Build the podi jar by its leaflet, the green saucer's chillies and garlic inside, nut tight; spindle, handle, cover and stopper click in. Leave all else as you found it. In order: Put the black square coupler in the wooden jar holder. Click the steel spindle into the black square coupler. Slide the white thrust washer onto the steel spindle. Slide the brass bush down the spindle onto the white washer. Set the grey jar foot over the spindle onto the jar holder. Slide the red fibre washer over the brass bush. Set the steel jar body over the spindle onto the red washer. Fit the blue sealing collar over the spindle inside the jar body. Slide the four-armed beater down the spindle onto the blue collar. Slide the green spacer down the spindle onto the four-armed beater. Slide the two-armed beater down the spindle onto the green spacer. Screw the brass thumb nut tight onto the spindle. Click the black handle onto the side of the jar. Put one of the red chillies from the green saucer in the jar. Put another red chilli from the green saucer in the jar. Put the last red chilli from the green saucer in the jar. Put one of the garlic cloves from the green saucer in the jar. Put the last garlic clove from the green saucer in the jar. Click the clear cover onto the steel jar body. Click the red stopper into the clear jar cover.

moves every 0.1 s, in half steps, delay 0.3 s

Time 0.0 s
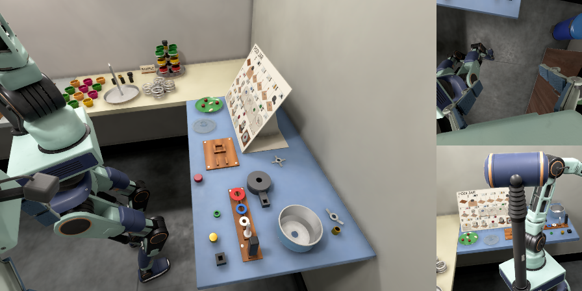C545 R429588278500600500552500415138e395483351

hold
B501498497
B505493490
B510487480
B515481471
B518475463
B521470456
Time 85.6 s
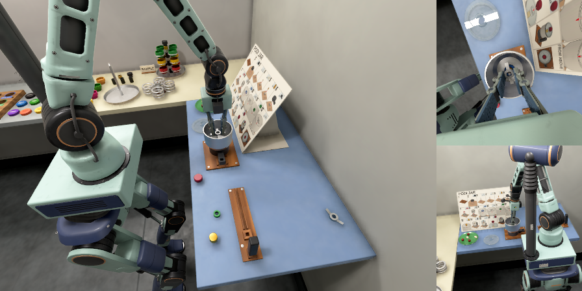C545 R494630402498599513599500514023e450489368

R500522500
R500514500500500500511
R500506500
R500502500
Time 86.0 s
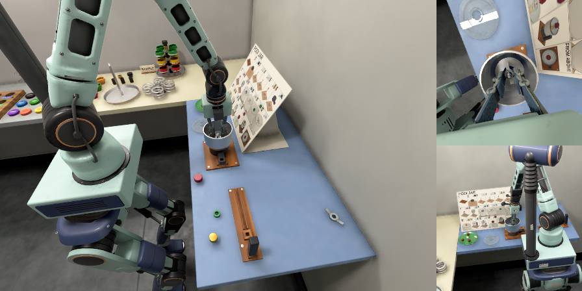C545 R493637402498599513599500514023e456492371

hold
hold
hold
R500492500
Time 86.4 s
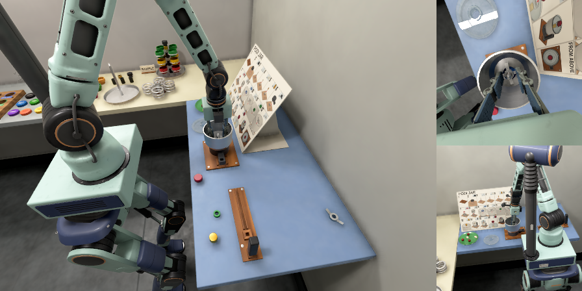C545 R494638402498599513599500514034e456493371

R500478500
R500454500
R500434500e446470484
R500420500e440468478
R498418499
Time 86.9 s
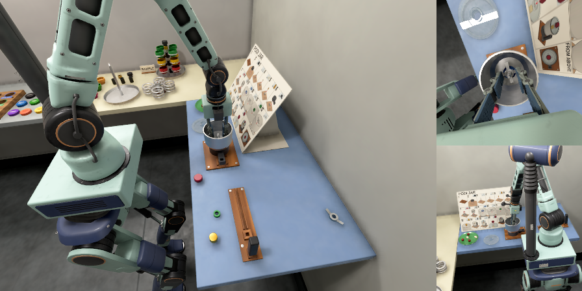C545 R494635402498599513599500514034e455492370

R501436490
R499458479498500499508
R499486456
R497508431496500501500
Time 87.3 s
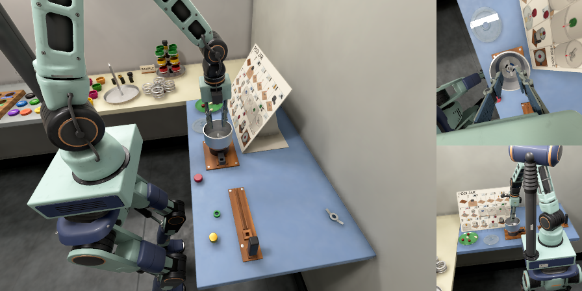C545 R493616401498599513599500514034e441484363

R498526415496500501500
R498536406494500498500
R497540402494500498500
R497542400494500500500
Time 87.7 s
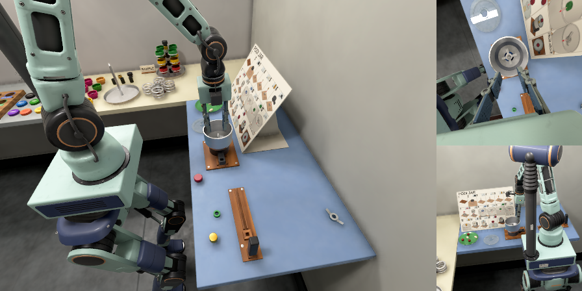C545 R493616390499599511599500514042e438482359

R497542402494500500500
R498540404494500498500
R496538404494500498500
R497540402494500498500
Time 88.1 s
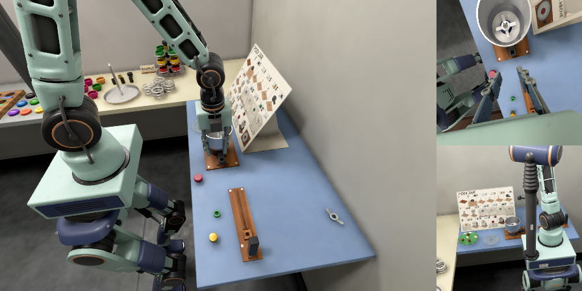C545 R492625369499600507599500514042e442483356

R498542404492500498500
R498544406
R498542423494500500500
R497542439
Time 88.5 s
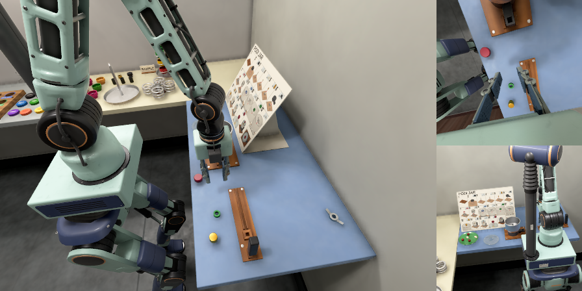C545 R491635345500600503599500514042e452486349

R499536465496500499500
R500526484
R499512496
hold
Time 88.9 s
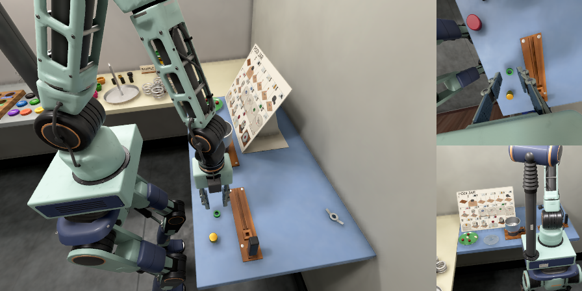C545 R491644331500600501599500514042e462491341

R499500502
hold
R500502500
R500508500
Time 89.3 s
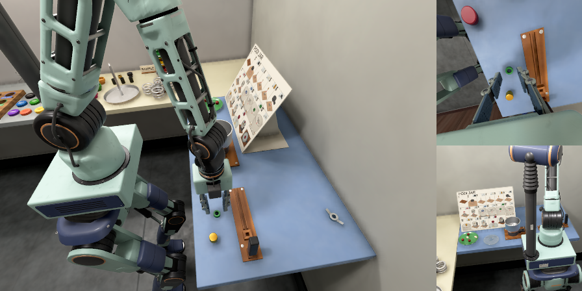C545 R491645331500600501599500514042e464492341

R500516500
R500526500
R500532500
R498526499
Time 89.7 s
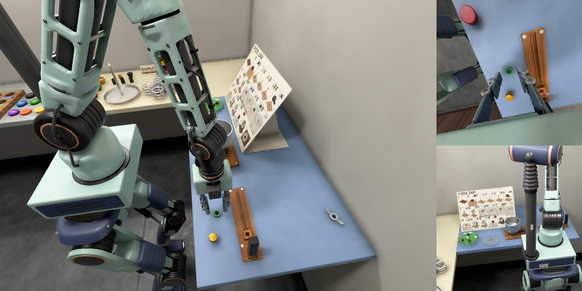C545 R491647331500600500599500514042e466494340

R498516499
hold
hold
hold
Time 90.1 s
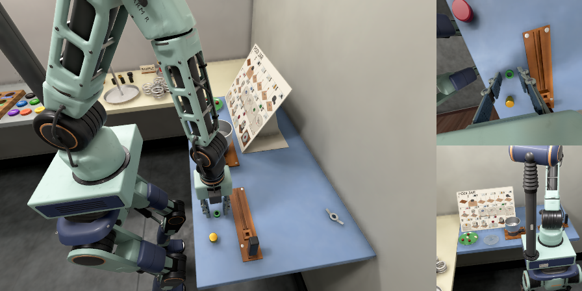C545 R491653331500600500599500514042e471497338

R500500500500500500475
hold
hold
hold
hold
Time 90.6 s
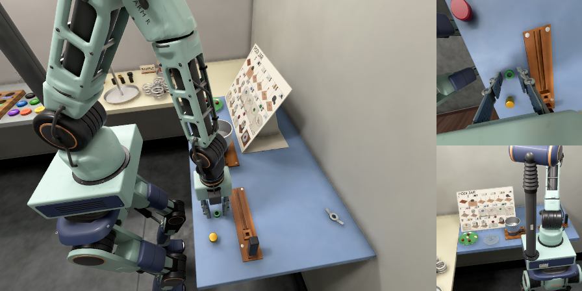C545 R491653331500600500599500514029e471497338

hold
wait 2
R500490500
R501478504
R501464521e468474541
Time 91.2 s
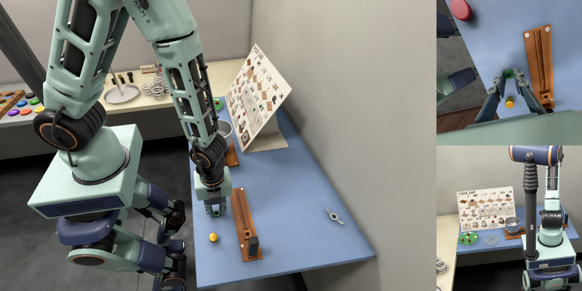C545 R491653331500600500599500514021e471497338

R500454539e458470559
R504448565e448468565
R503450582
R503450590
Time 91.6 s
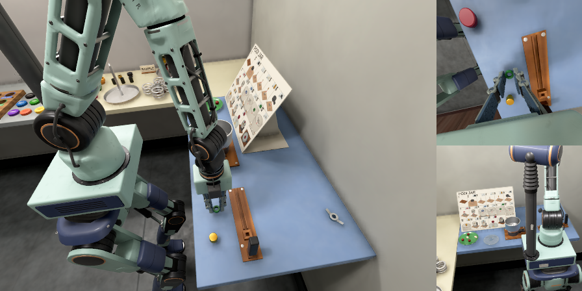C545 R491647334500600501599500514021e466494342

R503454590
R503454592
R503454592
R503454592
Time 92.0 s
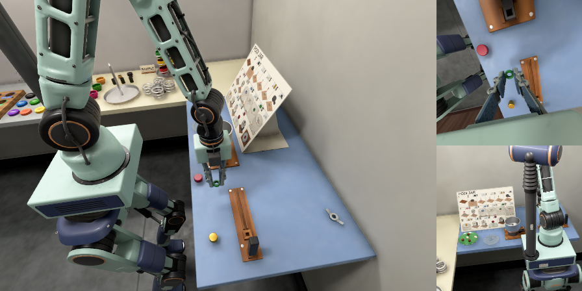C545 R492636352500600500599500514021e454487355

R503454592
R502454594
R504456594
R505462592
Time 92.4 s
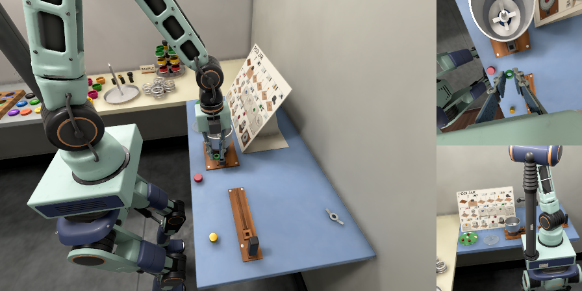C545 R492625372500600500599500514021e443484361

R503472590
R502492579e501510535
R501512560
R502522533
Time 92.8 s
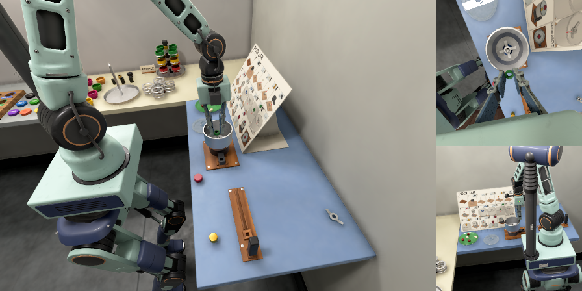C545 R493616394500600500599500514021e438484366

R501520511
R501512502
hold
hold
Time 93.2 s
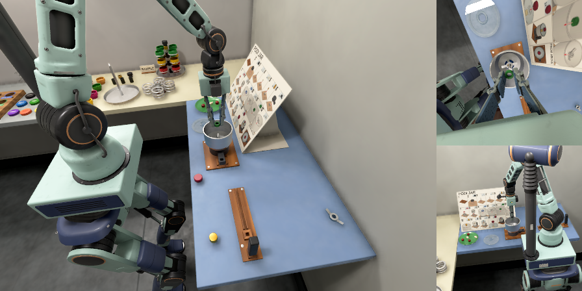C545 R493619403500600500599500514021e439486372

hold
R501512498
R499524498
R500538500
R500544500
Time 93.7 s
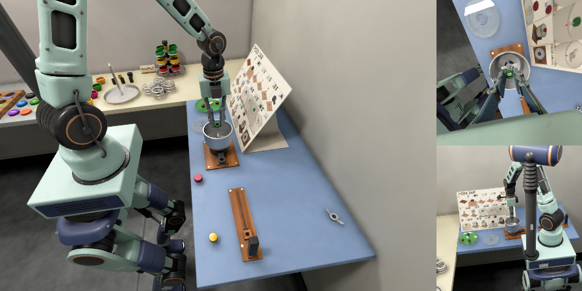C545 R494620403500600500599500514021e441487373

R500542500
R500536500
R500530500
R500528500
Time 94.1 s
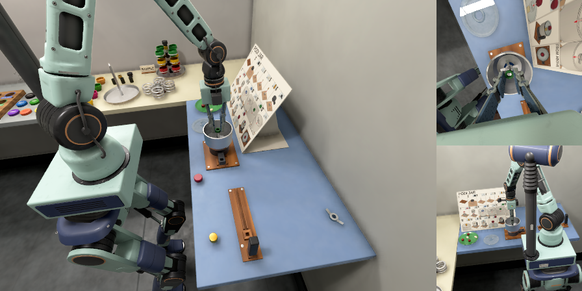C545 R493627403500600500599500514021e444489376

R500522500
R500516500500500500511
R500508500
hold
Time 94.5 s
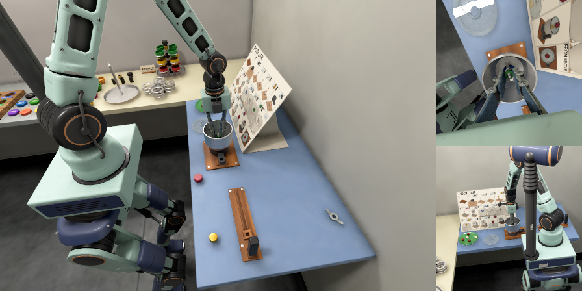C545 R493635403500600500599500514021e449493380

hold
hold
hold
R499490502
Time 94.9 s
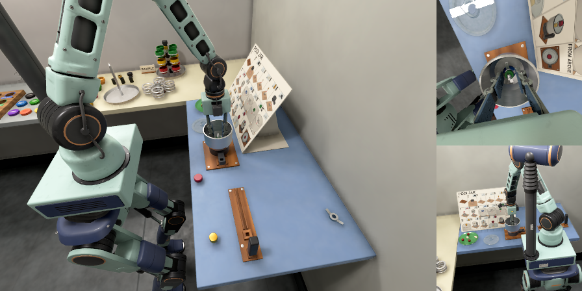C545 R493637403500600500599500514032e450494381

R500474500
R500452500
R500434500
R500428500
R503432497
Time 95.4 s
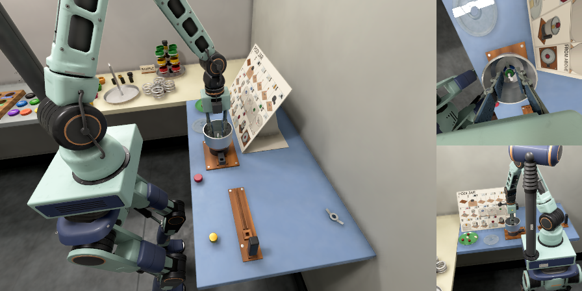C545 R493633403500600500599500514032e448492379

R517450484498498499500
R535472470496494499512e496496493
R556494453495490497500
R570510440493488496500
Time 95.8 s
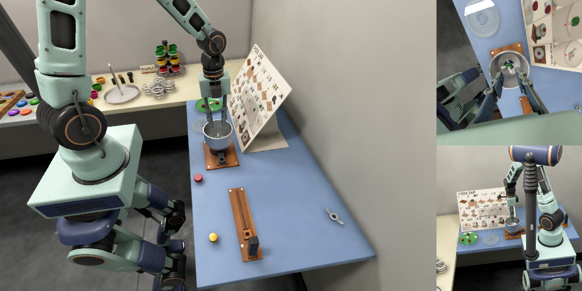C545 R494618402500600500599499514032e440486372

R577520434493488496500
R577524434493486494500
R580524432493486494500
R580522432491486494500
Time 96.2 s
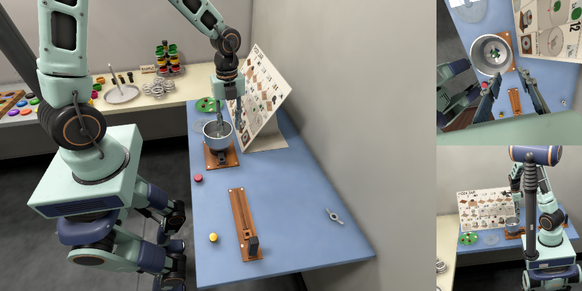C545 R509618389503600496597498523044e446488371

R578522432491486496500
R578522432491486496500
R578522432493486494500
R577522434493488494500
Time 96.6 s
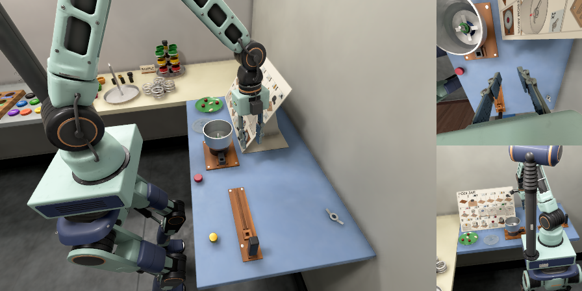C545 R526623374507599491594497534044e458494371

R578522432491488494500e551536495
R577522434491486496500
R579522434491486496500
R577522434491486496500
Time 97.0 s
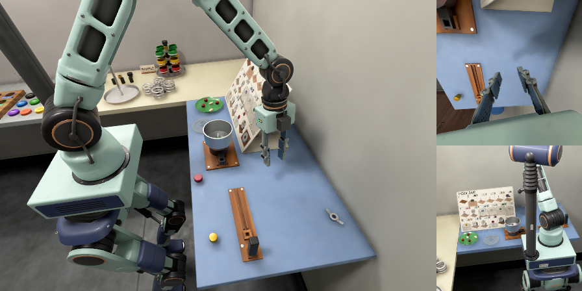C545 R544628359511598486590496543044e470501368

R577522434491486496500
R580522432491486496500
R578524432491488496500
R575526435493488494500
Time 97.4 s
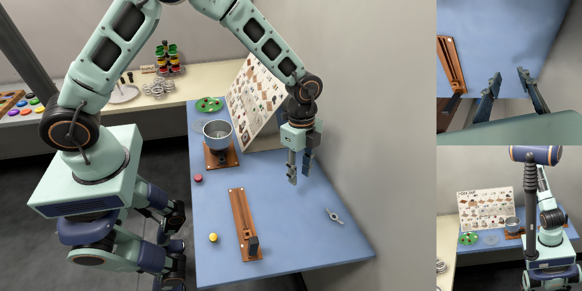C545 R559632346514597481586498552044e479508365

R564530446493488496500
R550530457493490496500
R531528475
R513522489499498498500
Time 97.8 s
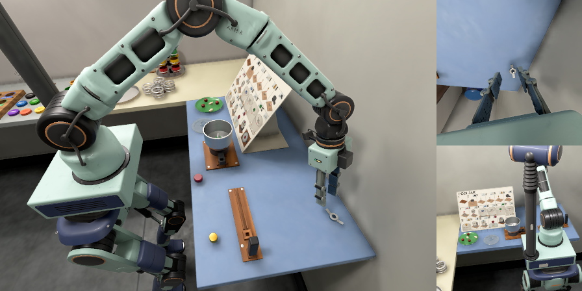C545 R576638331518596477580499560044e490520357

R505512497
hold
hold
hold
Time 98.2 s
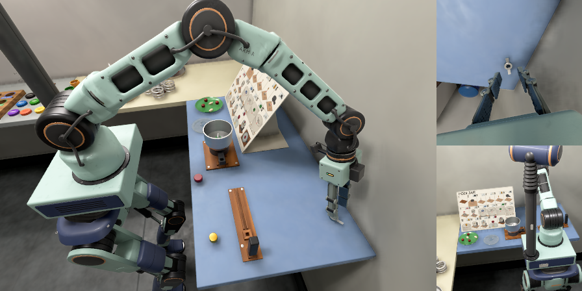C545 R581644326520595475578500563044e495528354

hold
R500510500e502508509
R498522499
R498534499
R499538498
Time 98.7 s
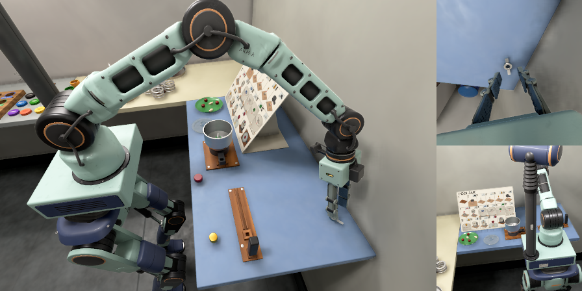C545 R581644326520595475578500563044e495529355

R501530498
R502518501
R500508500
hold
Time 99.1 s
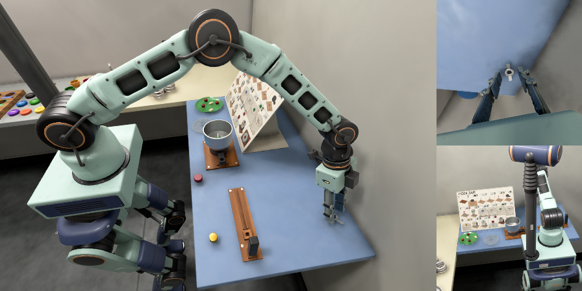C545 R581652326520595475578500563044e497533355

hold
R500500500500500500474
hold
R500500500
hold
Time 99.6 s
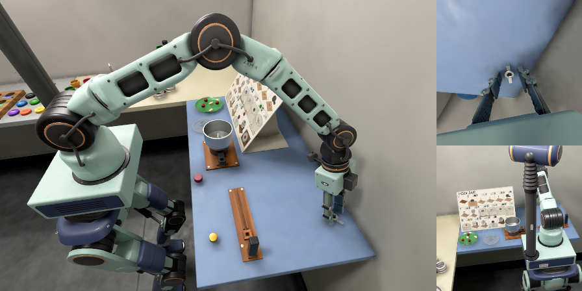C545 R581653326520595475578500563044e498534355

hold
hold
hold
hold
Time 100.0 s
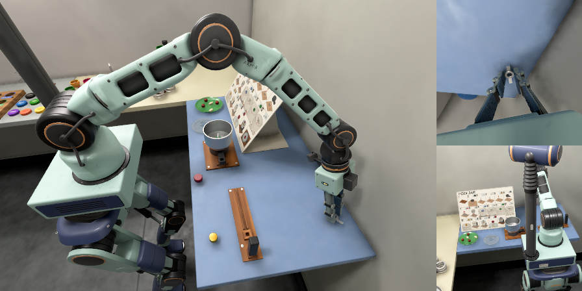C545 R581653326520595475578500563023e498534355

R500488500
R495476503
R479464517500504500500
R460458535500506500500
R443456553500508500500
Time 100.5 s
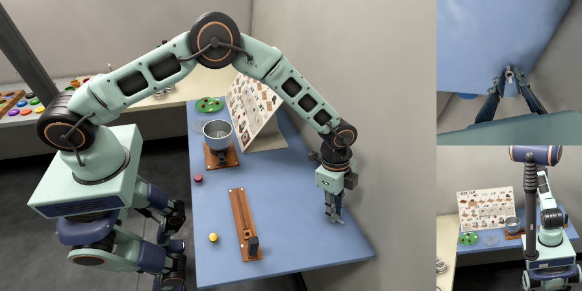C545 R581650326520595475578500563023e497532355

R429462564499510502500
R424466567499510502500
R422468568501510502500
R422468568501512502500e443456553
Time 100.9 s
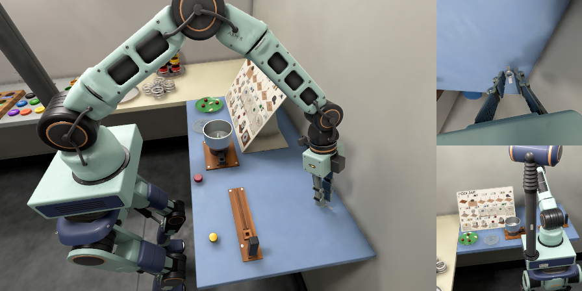C545 R569641337519595474581499558023e488519364

R422468570499512502500
R422468570499510502500
R422468568499510502500
R422468568499512502500
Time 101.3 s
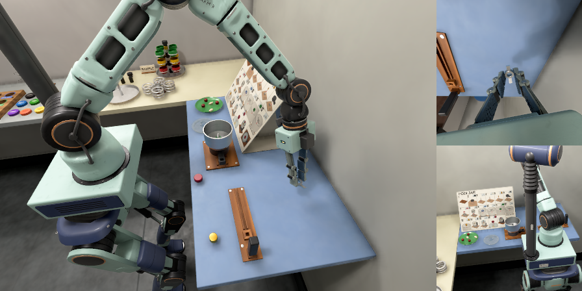C545 R552634352517595473586499551023e475509375

R422468570499512502500
R422470570499510502500
R424468569499510502500
R424468569499510502500
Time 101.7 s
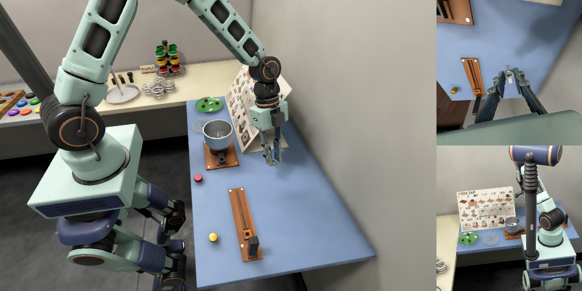C545 R535627367515595472590499544023e460500382

R422468568499510502500e439478513
R422468568499510502500e439480511
R422470570501510502500e443482506
R422474570499512502500
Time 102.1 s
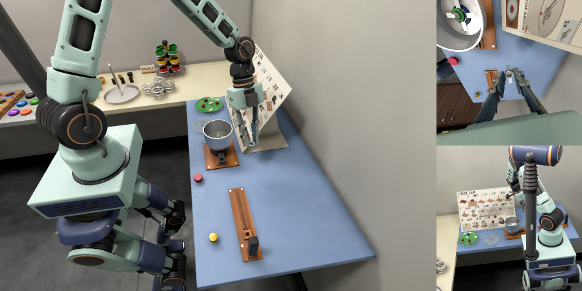C545 R518620382513595471593499538023e446494386

R422482568499512502500
R435502559500508500500
R449520544500506500500
R470528527
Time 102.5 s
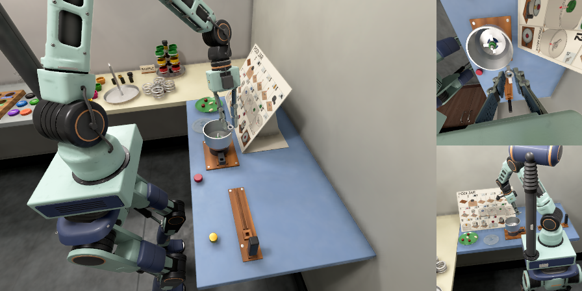C545 R502614396510595470595500531023e436492387

R489526512501502502500
R498516501
R500504500
hold
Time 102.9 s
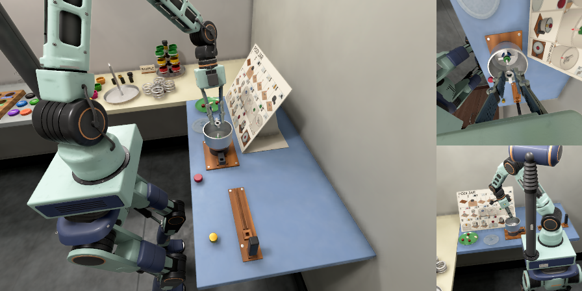C545 R493619404509595469596500527023e432493391

hold
R501508498
R501520498
R500534500
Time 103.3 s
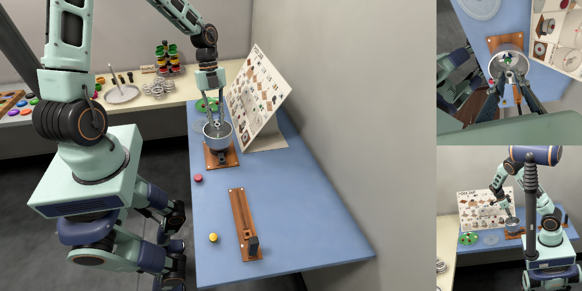C545 R493619404508595470596500527023e432493391

R500540500
R500538500
R500532500
R500526500
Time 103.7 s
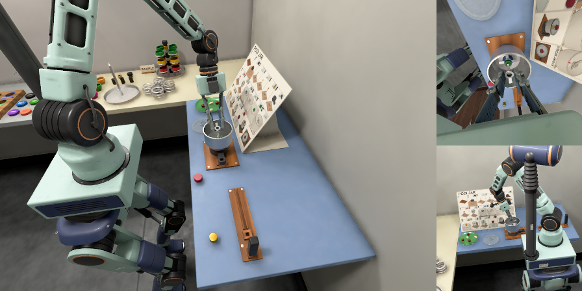C545 R493625404508595469596500527023e434495393

R500522500
R500518500
R500512500500498500511
R499506502
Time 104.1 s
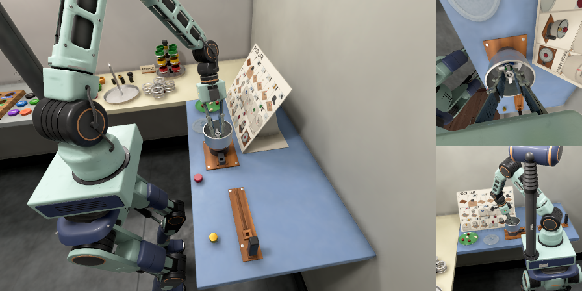C545 R493632404508595470596500527023e436499397

R500502500
hold
hold
hold
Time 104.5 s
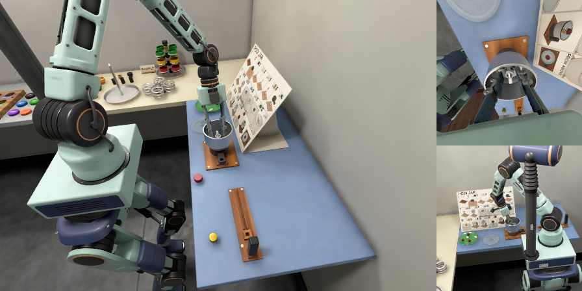C545 R493634404509595470596500528034e437500399

R500490500
R500476500e486490492
R500454500
R500436500
R501430498
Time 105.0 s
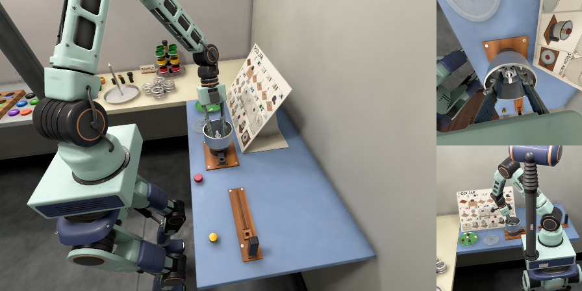C545 R493633404508595470596500528034e437500398

R500438492500502500511
R499460471502502501500
R498484444504500501500
R497504418506500502500
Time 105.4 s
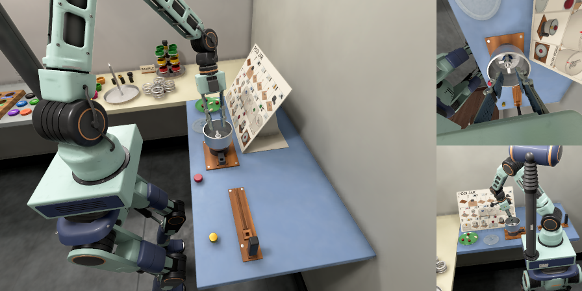C545 R493619404509595470596500528035e432492389

R496516406508500502500
R495522400509500504500
R496524398509500504500e512484456
R496526398510500503500e513488460
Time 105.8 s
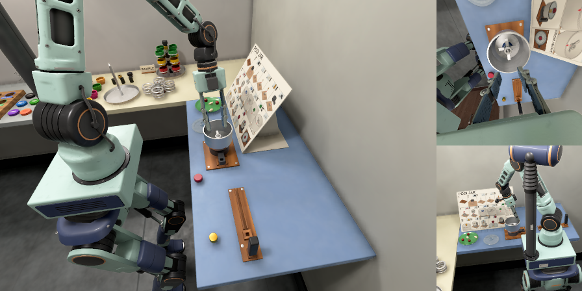C545 R492616390508596474596500527045e432486378

R495526400508500502500
R496524396508500502500
R497524400510500503500
R495524400508500502500
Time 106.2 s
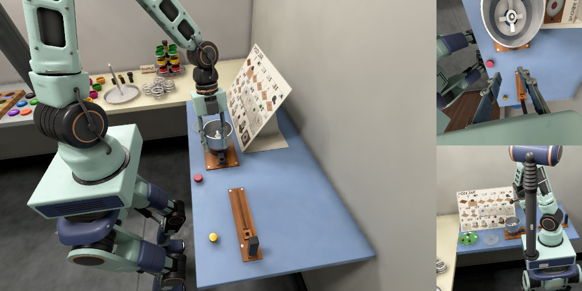C545 R491621371506598481596500527045e434484370

R496526398508498502500
R496526398507498504500
R496526396507500504500
R496526398508500502500
